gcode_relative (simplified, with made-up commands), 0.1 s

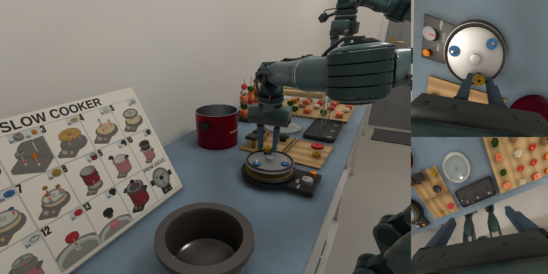R 415 -73 286, 0 0 -100, 0 -100 0, 110. L 437 342 75, 0 2 -100, 96 28 0, 31. Base. Camera 73 949 399, 66 -64 -38, -71 -70 -4

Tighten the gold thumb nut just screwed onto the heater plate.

G4 P0
